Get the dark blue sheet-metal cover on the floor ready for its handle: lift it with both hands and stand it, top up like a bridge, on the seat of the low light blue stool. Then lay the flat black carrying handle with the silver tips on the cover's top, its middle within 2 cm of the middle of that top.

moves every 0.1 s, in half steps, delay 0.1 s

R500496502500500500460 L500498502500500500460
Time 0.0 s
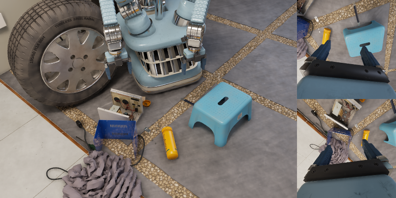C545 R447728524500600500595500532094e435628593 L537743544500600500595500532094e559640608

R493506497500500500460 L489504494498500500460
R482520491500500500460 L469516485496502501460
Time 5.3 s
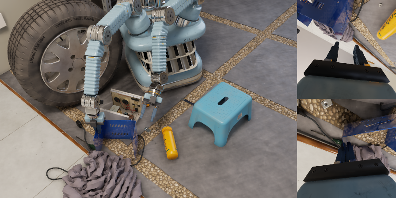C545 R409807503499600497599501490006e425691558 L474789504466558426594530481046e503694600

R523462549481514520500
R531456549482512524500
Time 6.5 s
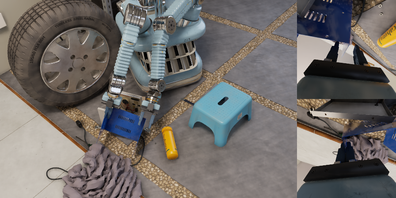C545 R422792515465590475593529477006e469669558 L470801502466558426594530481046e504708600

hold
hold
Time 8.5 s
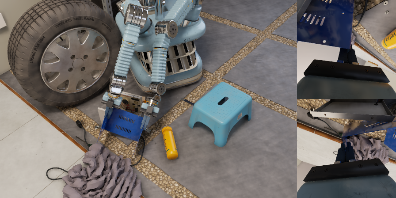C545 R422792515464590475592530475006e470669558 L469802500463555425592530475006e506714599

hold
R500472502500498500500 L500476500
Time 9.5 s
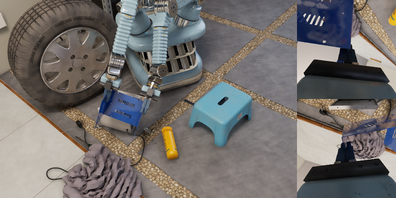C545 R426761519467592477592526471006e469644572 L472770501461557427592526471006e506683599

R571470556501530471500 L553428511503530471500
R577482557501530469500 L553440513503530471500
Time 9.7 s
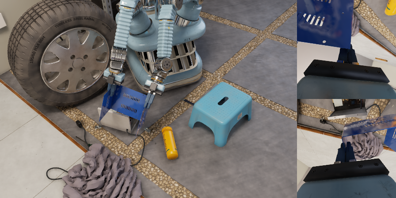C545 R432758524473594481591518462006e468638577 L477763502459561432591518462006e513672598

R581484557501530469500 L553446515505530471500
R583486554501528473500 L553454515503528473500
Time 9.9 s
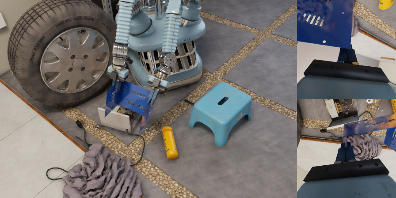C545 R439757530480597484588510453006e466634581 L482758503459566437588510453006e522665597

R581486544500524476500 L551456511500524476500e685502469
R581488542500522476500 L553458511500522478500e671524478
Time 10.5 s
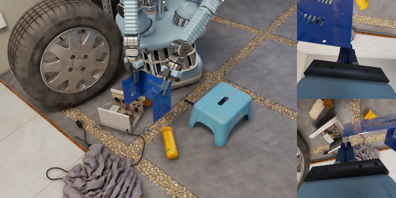C545 R465755544501599488572491431006e466627591 L499747508462578450572491432006e565665592

R625494549502530467500 L568470516501532471500
R626494545502530467500 L566472515501532471500
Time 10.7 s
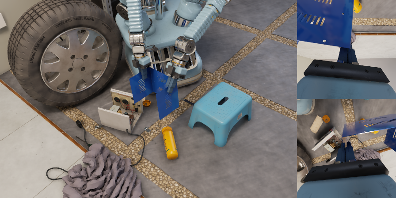C545 R474755548507599488566487426006e466626593 L504745509464580453566486426006e572665593

R627496540503530469500 L566478515499530472500
R626496536503530469500 L563482513501530473500
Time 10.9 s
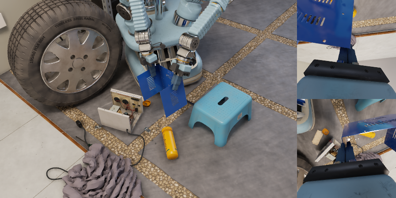C545 R489755553517598487554480418006e465625594 L512742511468585458553480418006e576665594

R628498532503530469500 L563486513501530473500
R631496527502530467500 L563490511501530471500
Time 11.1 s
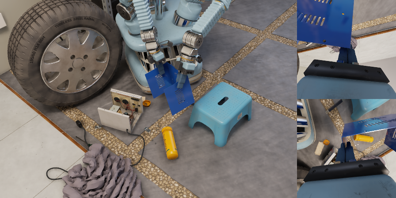C545 R500755557525596486543476413006e465626593 L518740512472588462543476413006e579664596

R630496523502530467500 L563492511501530471500
R631496519502530467500 L563496509501530473500e519506505
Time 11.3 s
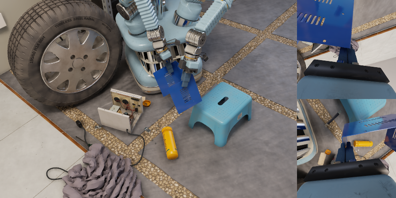C545 R510755559531594484534474410006e464628589 L522740513476590464534474410006e581664597

R633496515503530469500 L565498509501530473500
R634494513502530467500 L565500509501532473500
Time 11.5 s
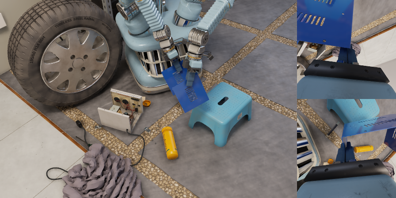C545 R525756561539590481520472406006e463632584 L530740514482593468520472406006e582664597

R633492507502528467500 L565502509501530473500
R633492503502528467500 L564504507501530473500
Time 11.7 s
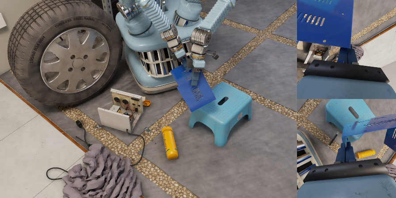C545 R537756563545586478508471405006e465637578 L536740515488595470507471405006e584664598

R634490498502530467500 L564504507501530473500
R631490495500530467500 L564506507501530473500
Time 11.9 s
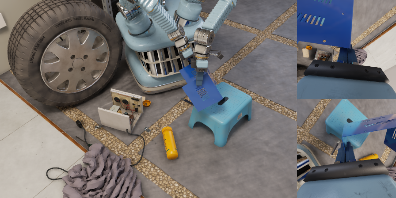C545 R549755563551582474496472404006e468643573 L542741515494596472495472404006e585664598

R630490491500530467500 L562510507503532471500
R624490488500530467500 L558514506503532471500
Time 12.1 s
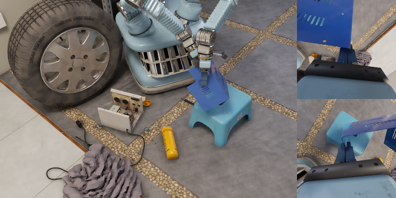C545 R562755562555577469483474405006e474650569 L548741516500596473483473405006e586663599

R613490486500532467500 L550518507503532471500
R605490483500530467500 L546520508501530471500
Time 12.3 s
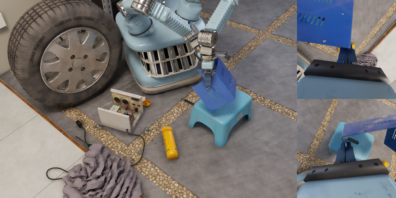C545 R574755561559572463471477407006e480657566 L554743516506596474470477407006e586663599

R594492481500530467500 L538524509501530471500e504508497
R584492481501532469500e559570498 L530526511501532471500
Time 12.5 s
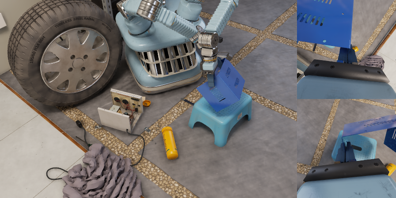C545 R583754560562566458459481411006e486664565 L558746517513596473459481411006e586663599

R576494480501532469500e558566504 L525532514503532471500
R566496480501532469500e554566507 L519534517503532471500
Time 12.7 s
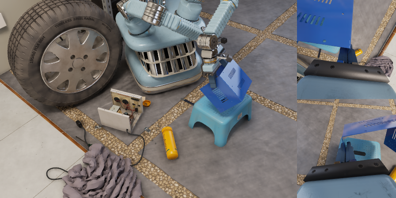C545 R589754558564562454451485414006e491671564 L560748517518595473451485414006e586664599

R553504480499530470500e548566508 L513542518501530473500
R544510482499528474500 L507546517502526475500
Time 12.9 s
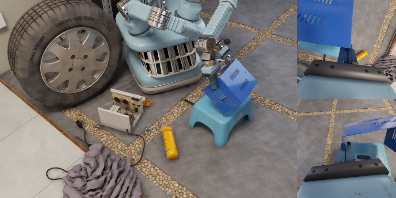C545 R596754557564556447441491419006e496676565 L563751519524593472441491420006e586664599

R526524487499518482500 L502550512501518484500
R511530492498510490500 L499544506501510492500
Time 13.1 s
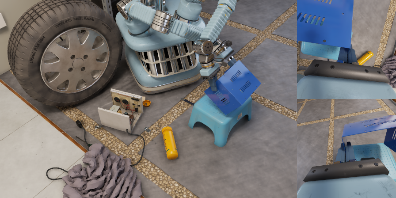C545 R602756554563549440432499427006e500682566 L564757521531590470432499427006e585665598

R500522498 L496528503
R498506500 L496508503
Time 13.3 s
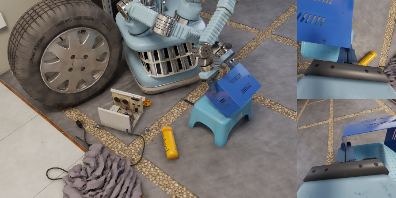C545 R602760554563548439430500428006e502687566 L564762521532590469430500429006e584666596

hold
hold
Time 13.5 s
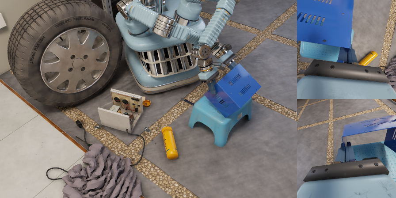C545 R602760554563548439430500428006e503688566 L563762521532589469430500429006e583667596

hold
R498498500 L500500500
R498502500 L500504500
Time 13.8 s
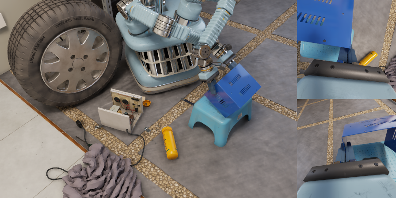C545 R602760554563548439430500428006e503688566 L563762521532590469430500429006e583667596

R498508500 L500510500
R500494500 L500496500
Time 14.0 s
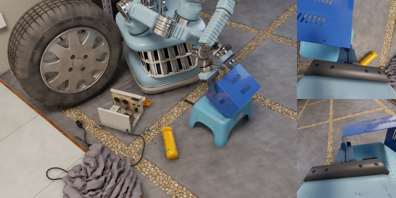C545 R602761554563547438430500428006e503688566 L563762521532589468430500429006e583667596

hold
hold
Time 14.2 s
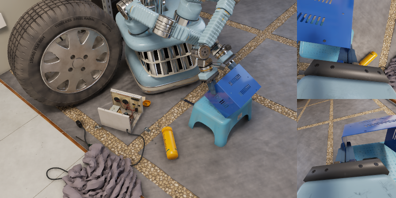C545 R602761554563547438430500428006e503689566 L563762521532589468430500429006e583667596

hold
hold
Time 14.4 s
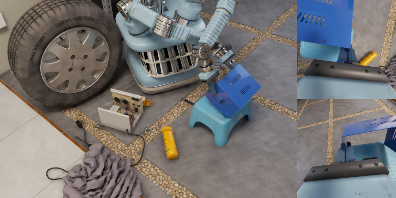C545 R602760554563548439430500428006e503688566 L564762521532590469430500429006e583667596

hold
R498496500 L498498500
R498502500 L498504500
R498506500 L498508500
R500494500 L500496500
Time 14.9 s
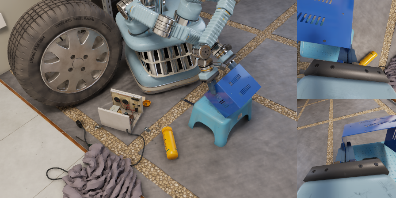C545 R602760554563547439430500428006e503689566 L563762521532590469430500429006e583667596

hold
hold
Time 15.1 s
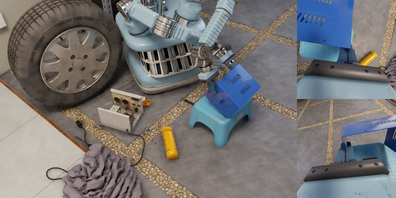C545 R602761554563546438430500428006e503689566 L563763521532589468430500429006e583667596

R498494502
hold
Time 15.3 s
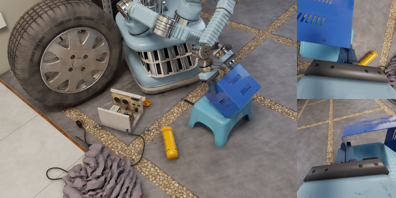C545 R602760554563548439430500428006e503688566 L564762521531590469430500429006e583667596

hold
L498496500500500500534
hold
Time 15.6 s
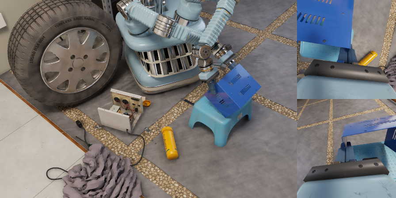C545 R602760554563547439430500428006e503688566 L564762521531590469430500429006e583667596

R498496500
L500498502
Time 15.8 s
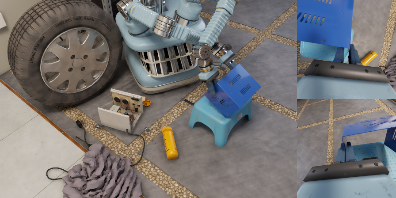C545 R602760554563547439430500428006e503688566 L563762521531590469430500428026e583667596

hold
hold
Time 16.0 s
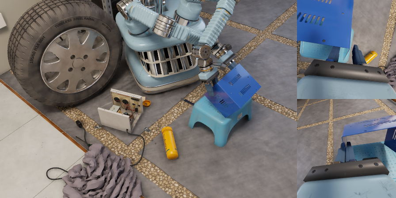C545 R602760554563547439430500428006e503688566 L563762521531590469430500429040e583667596

L500492500
L498472502
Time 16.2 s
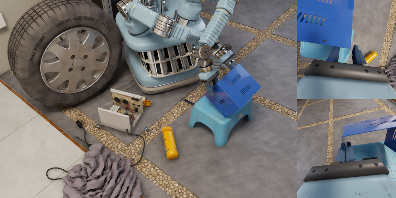C545 R602760554563547439430500428006e503688566 L563762521531590469430500429040e583667596

L494446503
L493416505
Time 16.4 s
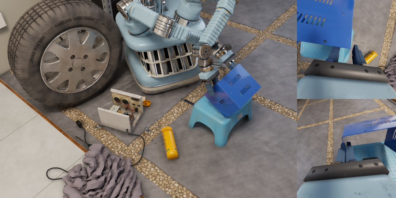C545 R602760554563547439430500428006e503688566 L564762521531590469430500429040e583666596

L493394507
R495498505495502497500 L506384511500498502500e513446536
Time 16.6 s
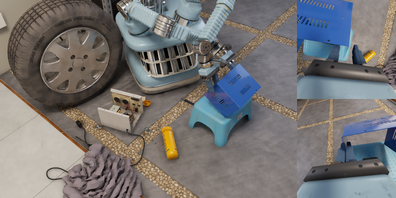C545 R602760554563547439430500428006e503688566 L563754522531590469430500429040e583662598

R491502508491502494500 L523386514503496506500e524452542
R485510517491502485500 L554396519506490511500e539462546
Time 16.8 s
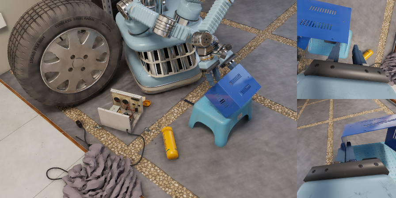C545 R602760554563547438431498428006e503688566 L563744523531590469430499428040e584656602

R481512518485500482500 L578418527511486516500
R479514520483500483500 L599442531514482520500
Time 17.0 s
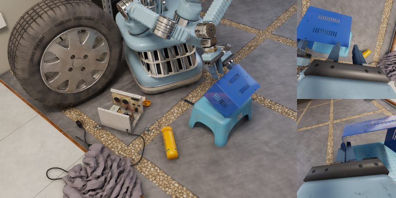C545 R601761555564542436430500429006e503691566 L567734524529591471432498427040e587652607

R480516522480500481500 L606458534514482522500
R479518520480500481500 L610470535516480522500
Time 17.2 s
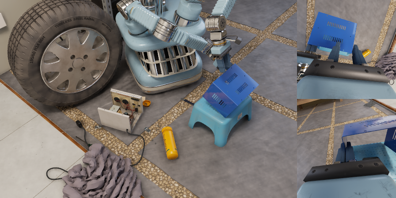C545 R599763557567534434430500429006e503695566 L576728527524594477436497423040e593650612

R477520520480500481500 L613476539516480523500
R479522520482500481500 L613486539518480523500
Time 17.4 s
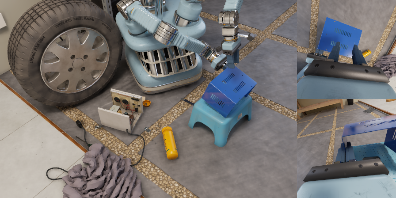C545 R597765559569525432430500429006e504699566 L586725530518597483442497419040e598649616

R481522520482500481500 L613490539516482522500e550532517
R483522517483500483500 L608496537516482520500
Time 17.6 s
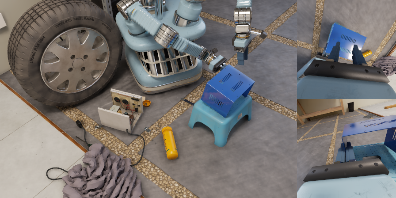C545 R595767561570516431430500429006e505704567 L597723534512599489447497415040e602651619

R484518515485500486500 L602500537515484518500
R488512510490500490500 L580502528510490512500
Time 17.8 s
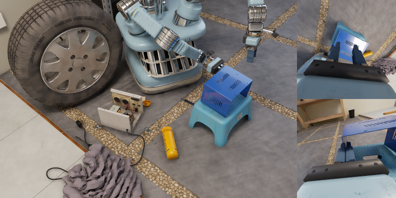C545 R593770563571507430430500428006e506709568 L608723538505600495453498412040e607654620

R491508508493500493500 L560500520
L530498511
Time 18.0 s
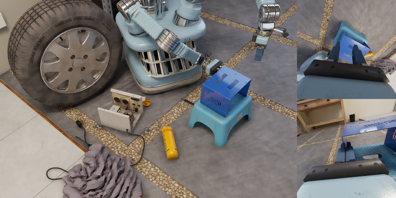C545 R592771564572501430430500428006e507713570 L617724541500600499456499410040e610657621

R498500502 L513496506
hold
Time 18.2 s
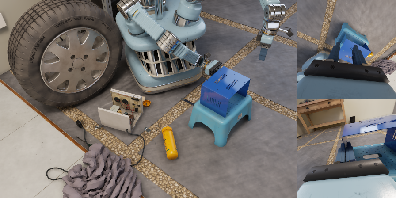C545 R592772564572499430430500428006e507714570 L621724542499600500457499410040e611658621

hold
hold
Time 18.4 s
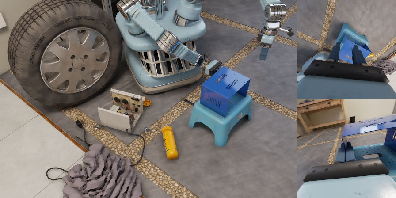C545 R592772564572499430430500428006e507714570 L621724542500600500457500410040e611658621

R498498500500500500500
hold
L496496501
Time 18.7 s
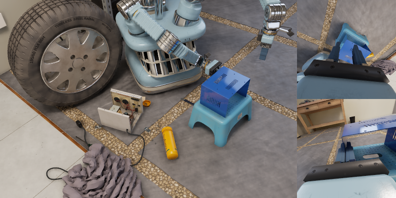C545 R592772564572499430430500428006e507714570 L621724542500600500456500410040e611658621

R500498500
hold
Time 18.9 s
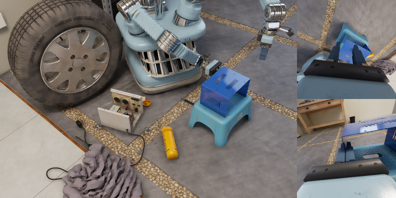C545 R592772564572499430430500428006e507714570 L621724542500600500456500410040e611658621

L498496500
hold
hold
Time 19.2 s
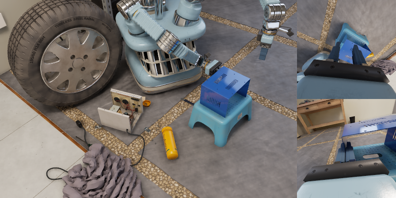C545 R592772564571499430430500429006e507714570 L621724542500600500456500410040e611658621

R500496500
hold
hold
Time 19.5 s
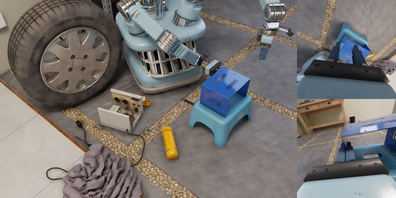C545 R592772564571499430430500429006e507715570 L621724542500600500456500410040e611658621

hold
R498496500500500500534
hold
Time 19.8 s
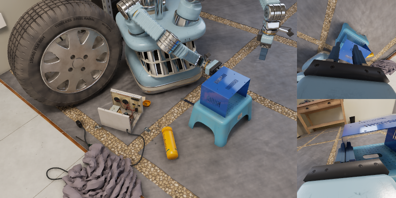C545 R592772564571499430430500429006e507714570 L621724542500600500456500410040e611658621

hold
hold
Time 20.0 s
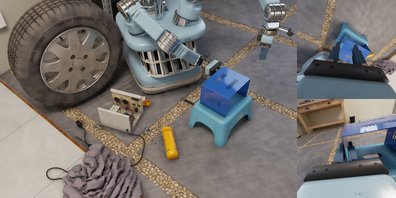C545 R592772564571499430430500429014e507714570 L621724542500600500456500410040e611658621

hold
hold
